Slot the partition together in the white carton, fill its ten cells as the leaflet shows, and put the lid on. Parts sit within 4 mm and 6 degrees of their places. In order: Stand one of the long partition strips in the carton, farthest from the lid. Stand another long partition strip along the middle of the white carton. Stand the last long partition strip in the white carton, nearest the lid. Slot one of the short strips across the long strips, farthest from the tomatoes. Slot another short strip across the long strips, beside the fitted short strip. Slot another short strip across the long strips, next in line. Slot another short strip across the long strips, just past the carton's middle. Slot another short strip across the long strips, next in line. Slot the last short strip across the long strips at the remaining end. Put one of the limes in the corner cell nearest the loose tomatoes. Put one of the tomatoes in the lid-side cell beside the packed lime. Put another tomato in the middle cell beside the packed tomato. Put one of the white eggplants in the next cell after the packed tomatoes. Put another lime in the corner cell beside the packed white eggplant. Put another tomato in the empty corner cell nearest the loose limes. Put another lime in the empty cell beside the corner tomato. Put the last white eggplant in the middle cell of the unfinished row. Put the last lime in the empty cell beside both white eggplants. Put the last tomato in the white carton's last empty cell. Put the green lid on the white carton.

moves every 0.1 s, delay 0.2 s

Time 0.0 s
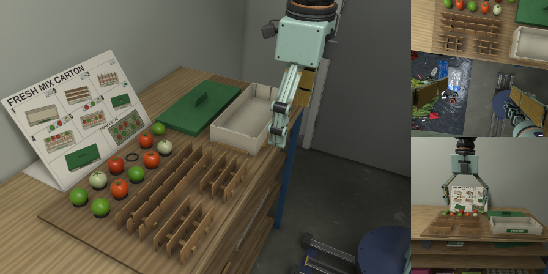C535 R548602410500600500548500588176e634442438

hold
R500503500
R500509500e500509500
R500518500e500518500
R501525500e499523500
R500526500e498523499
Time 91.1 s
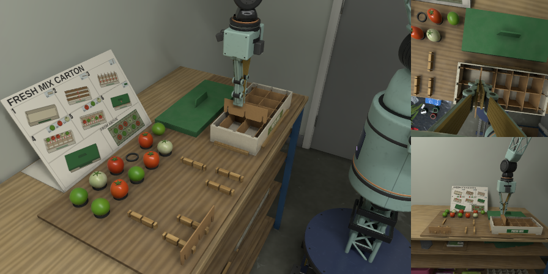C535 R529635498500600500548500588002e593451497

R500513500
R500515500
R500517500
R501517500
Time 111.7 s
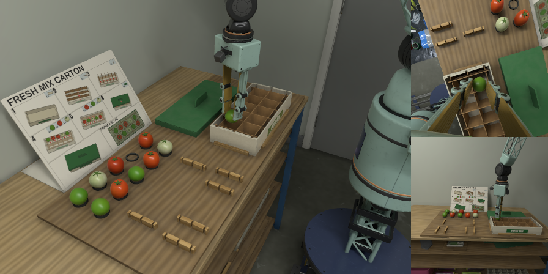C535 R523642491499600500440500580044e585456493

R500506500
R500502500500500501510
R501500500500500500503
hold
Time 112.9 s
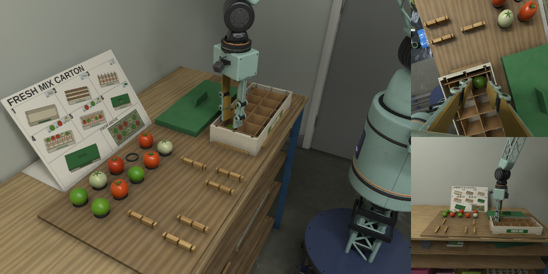C535 R523648491500600500441500580048e579460493

R481481497500502500500
R466484494500504500500
R454490492500506500500
R450496490500507500500
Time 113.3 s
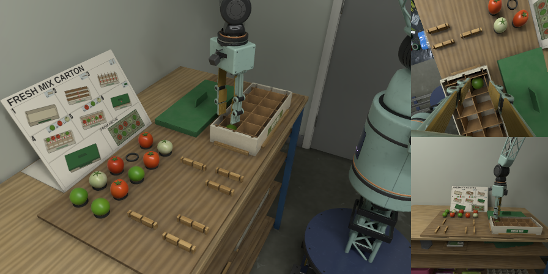C535 R517642491500600500442500582058e582458493

R447500490500507500500
R446501490500507501500
R446501491500508502500
R447501490500508502500
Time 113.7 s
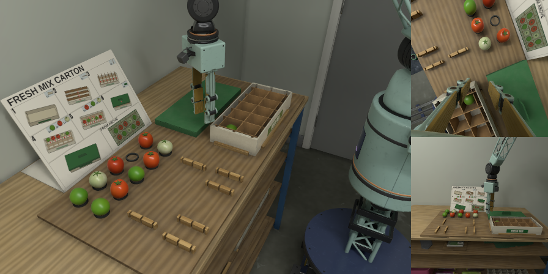C535 R496640487501600500450501587058e573464491

R447502490500508502500
R446502490500507502500
R446504490500507503500
R449508491499507503500
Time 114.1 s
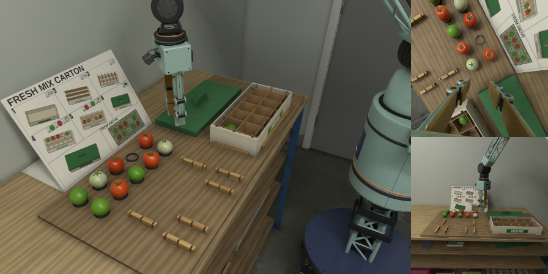C535 R474640483502600500461500592058e561474488

R457515492499507503500
R466520494500505503500
R481519496500503503500
R492514499
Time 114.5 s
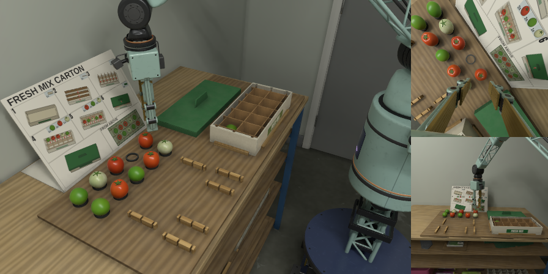C535 R454644479502600500470501595058e548487486

R498508501
hold
hold
hold
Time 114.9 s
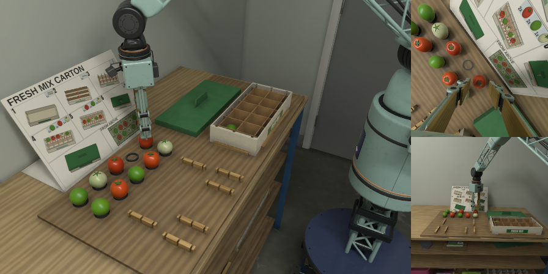C535 R451649478500600500472500596058e544493485

R500500500500500500500
hold
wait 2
R500501500500504500500
R500502500500509500500
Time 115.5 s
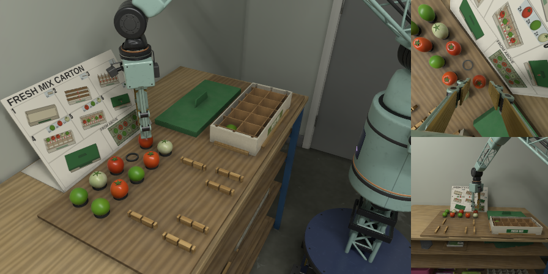C535 R451649479500600500472500596058e544492486

R500503499500514500500
R500504499500517500500
R499504500500518500500
R499505500500518500500
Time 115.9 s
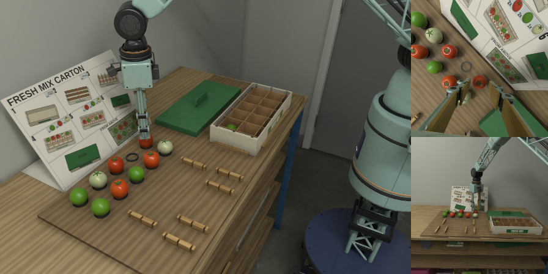C535 R451650478500600500487500599058e544493485

R500506500500512500500
R500508500500505500500
R500509500500502500500
R500508500
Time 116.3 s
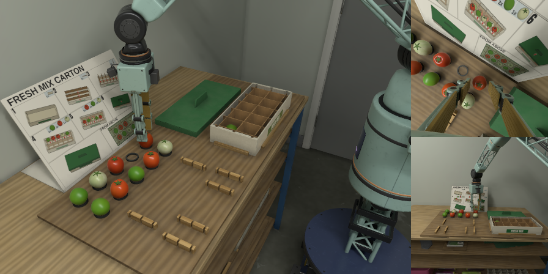C535 R451652478500600500508500600058e543494485

hold
hold
R500500500500500500476
hold
hold
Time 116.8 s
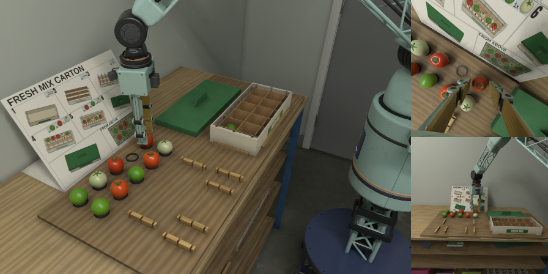C535 R451655478500600500510500600058e542496485

hold
hold
hold
hold
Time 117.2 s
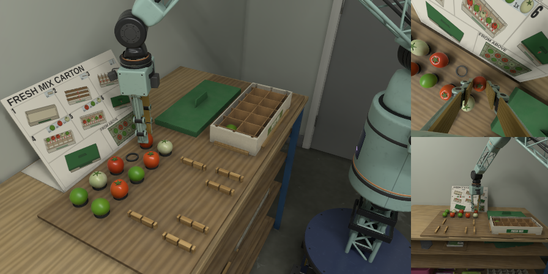C535 R451655478500600500510500600041e542496485

hold
R500492500
R500483500
R504469501
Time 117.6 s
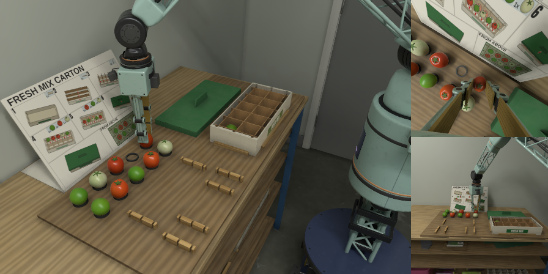C535 R451655478500600500510500600039e542496485

R510461503
R525462508
R538471513
R546482517
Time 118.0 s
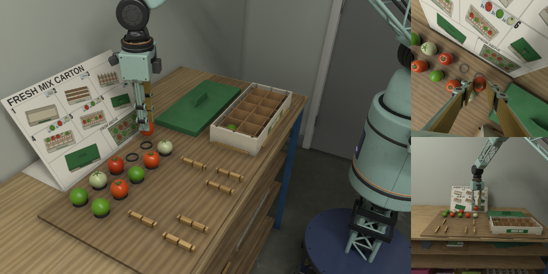C535 R454641479499600500510500600039e548488486

R550489518
R551495517
R552498517
R551499518
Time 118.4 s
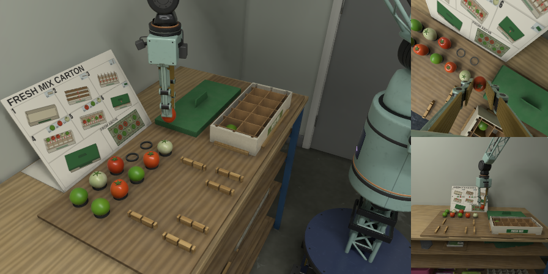C535 R473634486498600500510501600039e562473490

R551500518
R551500517
R551501517
R552500518
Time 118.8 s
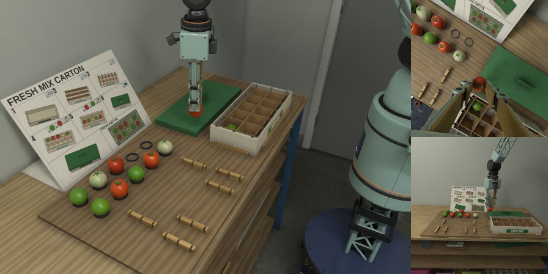C535 R495634493498600500510501600039e575463494

R551500518
R550501517
R547503516
R536509512
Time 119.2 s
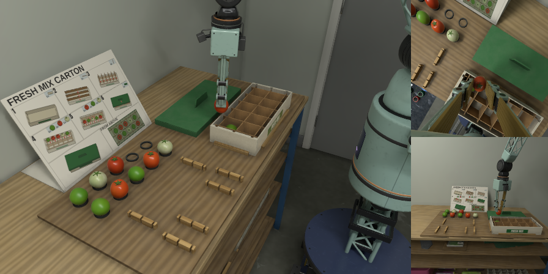C535 R517634501498600500510501600039e587455498

R522516508
R509525503
R503528501
R500524500
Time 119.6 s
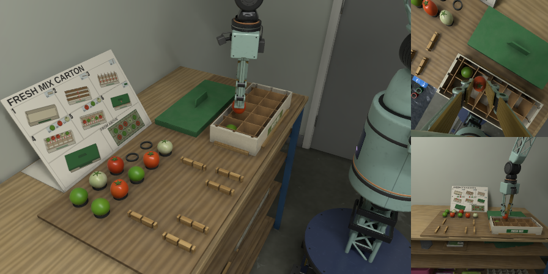C535 R530639505499600500510500600039e592452501

R500515500
R500507500
R500502500500500501511
hold
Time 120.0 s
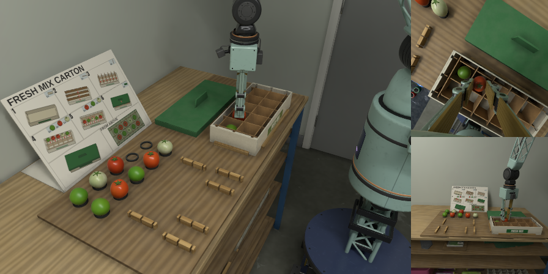C535 R530648506500600500510500600039e583458502

hold
hold
hold
hold
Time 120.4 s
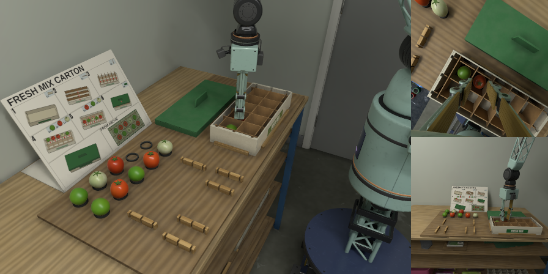C535 R530648506500600500510500600050e583458502

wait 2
R499493499500500500508
R495485496500499500500
R483481487500497500500
R470484478500496500500
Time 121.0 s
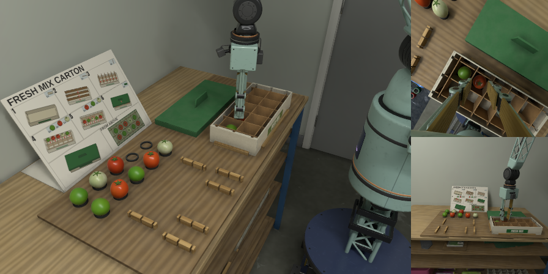C535 R530646505500600500510500600051e583457501

R460491470500494499500
R457496468500492500500
R454500467499492500500
R455501467499492501500
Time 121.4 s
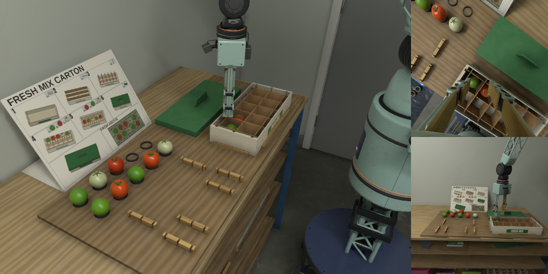C535 R517640496500600501502499600058e584457496

R455501466499492501500
R455501466499492502500
R455501467499492502500
R455501467499492502500
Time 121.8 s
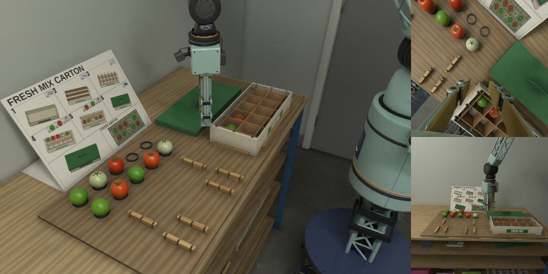C535 R498640481502600501491499600058e573464488

R456501466499492502500
R455501466498492502500
R455504467498492502500
R457508469499492502500
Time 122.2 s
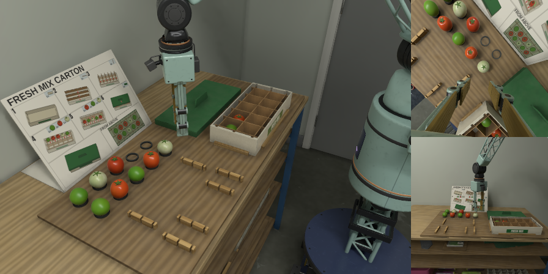C535 R479640467502600501479499598058e564473480

R463514472499493502500
R471519478499495502500
R482519488499497503500
R493515495
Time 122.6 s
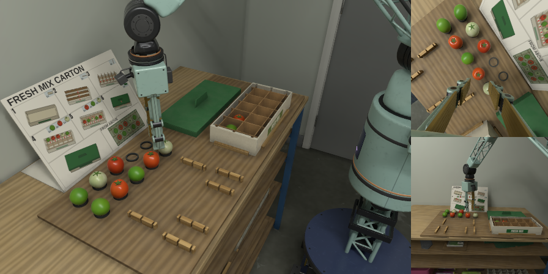C535 R462644455502600501469500595058e553485473

R499508499
R499503500
R500500501499500501500
R500500501
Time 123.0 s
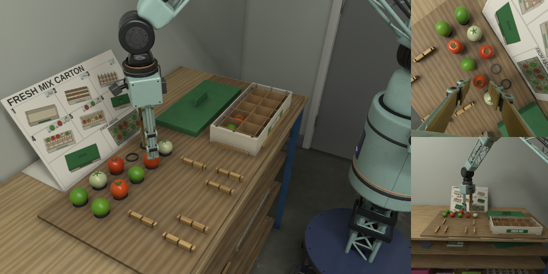C535 R459649452500600501467500594058e548490470

hold
hold
hold
R500504500500499500500
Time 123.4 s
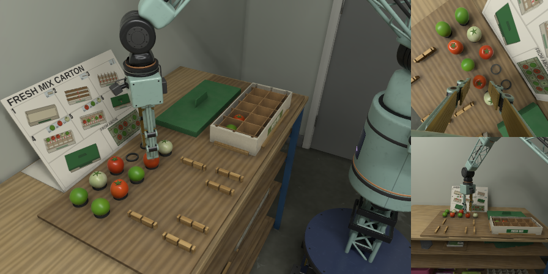C535 R459649453500600500467500594058e549490471

R500508499500498500500
R499511499
R500511499
R500509500
R500507500
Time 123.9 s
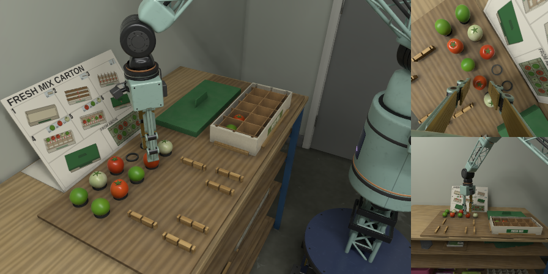C535 R459652452500600500465500594058e547491470

hold
hold
R500500500500500500476
hold
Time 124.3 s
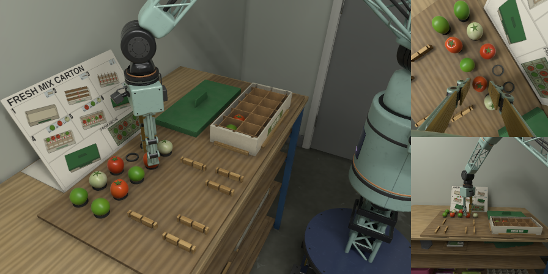C535 R459655452500600500465500594058e546493470

hold
hold
hold
hold
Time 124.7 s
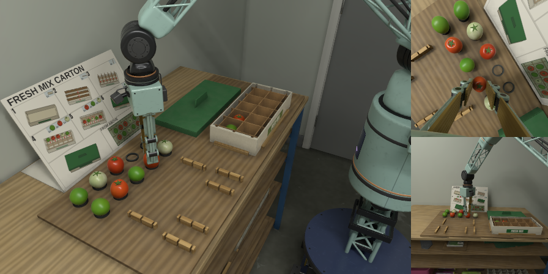C535 R459655452500600500465500594041e546493470

hold
hold
R500491500
R501481501
R505467504
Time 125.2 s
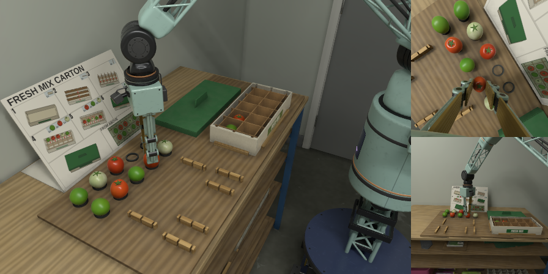C535 R459655452500600500465500594039e546493470

R510459509
R523462519
R533472528
R540484534
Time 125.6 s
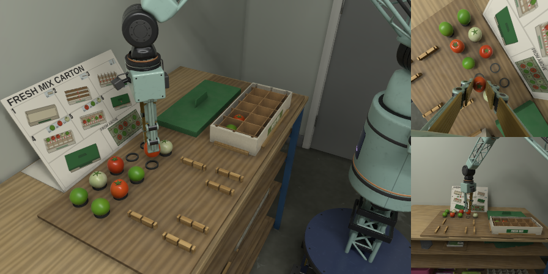C535 R461643454499600500465500594039e553485472

R543490537
R543496537
R543498537
R544499537
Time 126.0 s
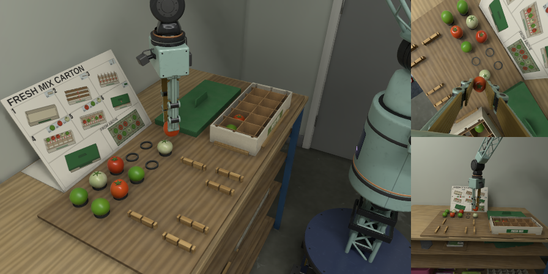C535 R477634468497600499465500594039e566471480

R544500538
R544501538
R543500537
R543500537
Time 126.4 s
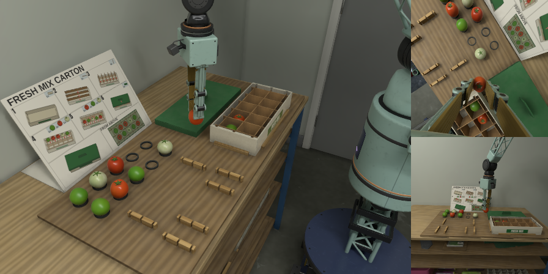C535 R495634483498600499465500594039e576462489

R544500537
R543501537
R544500537
R543500536
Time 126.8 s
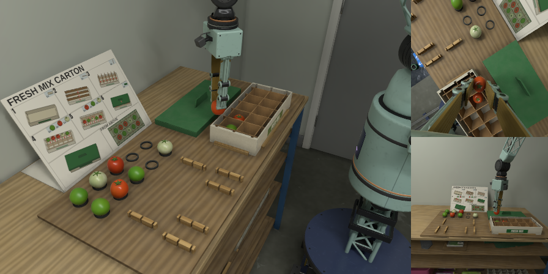C535 R513634499498600499465500594039e586455498

R541502535
R532508528
R523516520
R512525510
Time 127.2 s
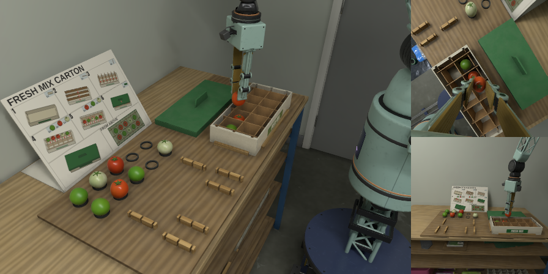C535 R532634514498600498465501594039e596450506

R503529503
R499526500
R500517499
R501507500
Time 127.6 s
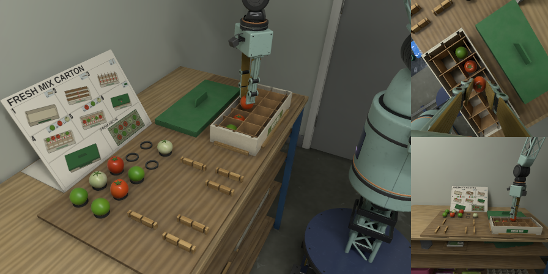C535 R538643520500600499465501594039e590453510

R500502500500500501511
hold
R500500500
hold
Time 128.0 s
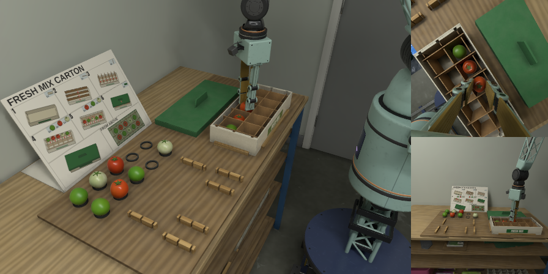C535 R538648520500600500465500594039e586456511

hold
hold
R499493499500500500508
R495486497
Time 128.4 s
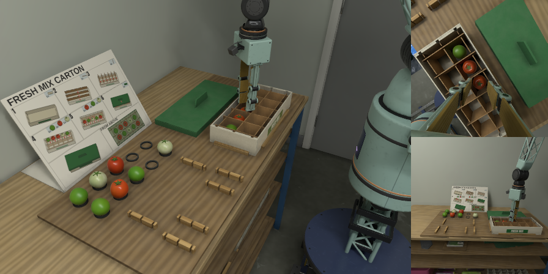C535 R538648520500600500465500594050e586456511

R484482488
R470484479500501500500
R462490472500502499500
R458495469500503499500
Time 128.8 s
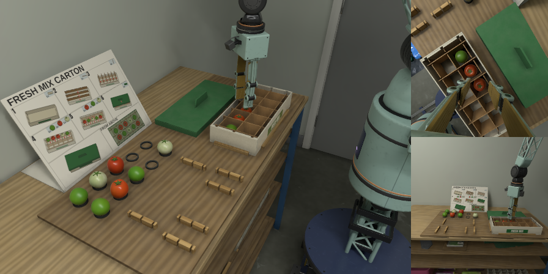C535 R533642516499600500465500594058e589454509

R455500468499503500500
R456501468499503501500
R456501469499503501500
R456500467499503502500
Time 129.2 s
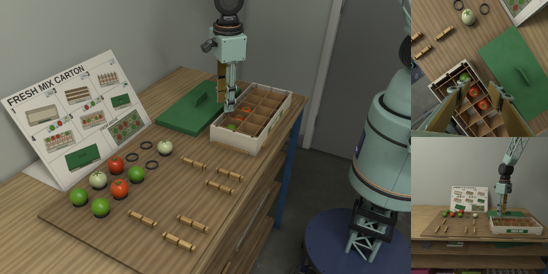C535 R515640503501600501470500595058e582458500

R456500468499503502500
R457500468499503502500
R455501468499503502500
R455502468499503502500
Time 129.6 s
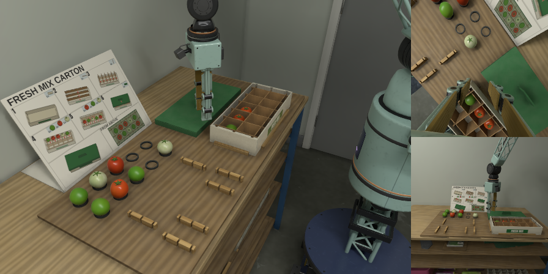C535 R496640490501600501474499597058e573464493

R457504469498502502500
R458507470498502502500
R464514474499502502500
R472519480499502502500
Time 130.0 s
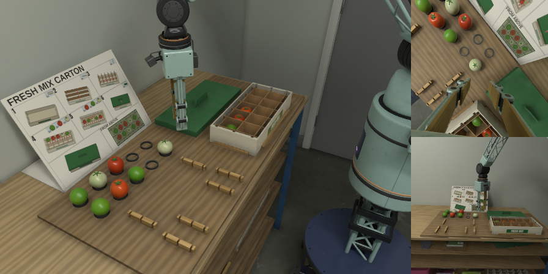C535 R478641476502600501478500598058e563473485

R484519489
R494514496
R499507499
hold
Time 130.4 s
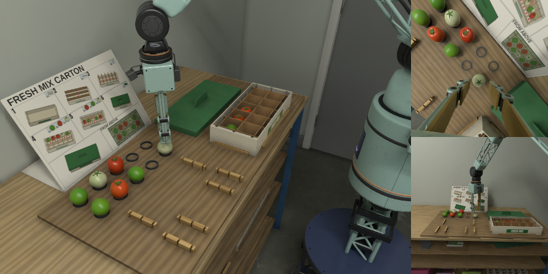C535 R468648469502600501480500598058e553483480

hold
hold
hold
hold
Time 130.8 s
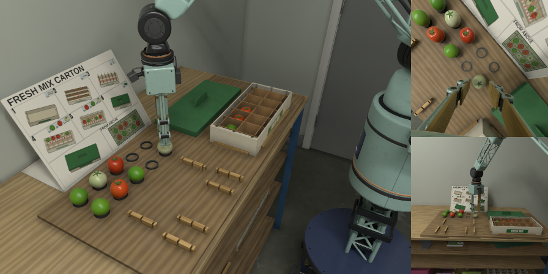C535 R467649469500600500480500598058e553483480

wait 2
R500504499
R500508499
R500512499
R500512500
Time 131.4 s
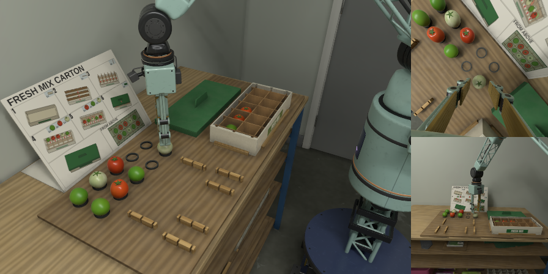C535 R468649469500600500480500598058e553483480

R500510500
R500507500
R500503500
hold
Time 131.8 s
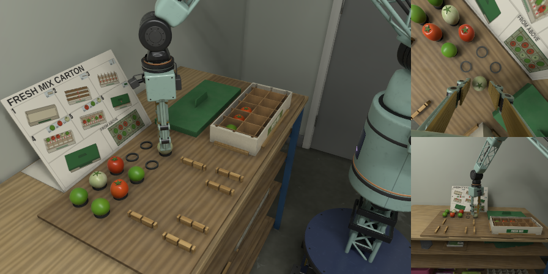C535 R468654469500600500480500598058e550486480

hold
R500500500500500500477
hold
hold
hold
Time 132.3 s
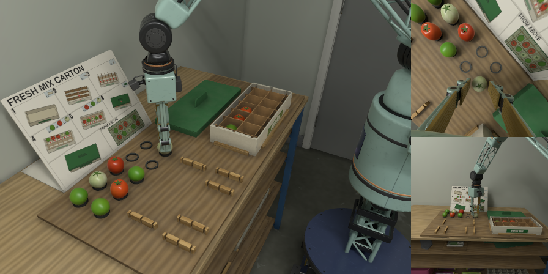C535 R468655469500600500480500598058e550486480

hold
hold
hold
hold
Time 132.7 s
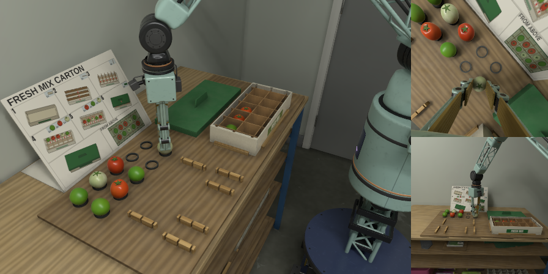C535 R468655469500600500480500598041e550487480

R500492500
R501482500
R505467503
R510460508
R522462518
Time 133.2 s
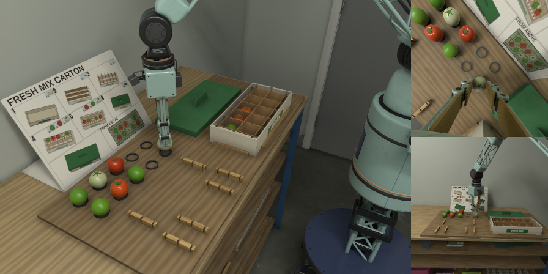C535 R468650469500600500480500598041e552484480

R532472528
R539484534
R542490536
R543496536
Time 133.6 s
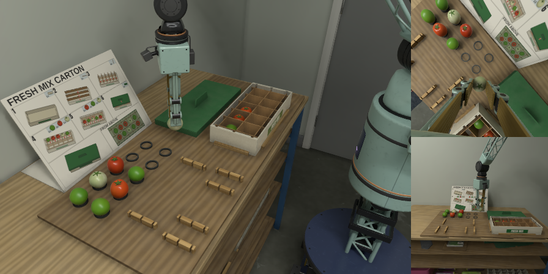C535 R478636478498600499480500598041e564472485

R543498536
R543500536
R543500536
R543501536
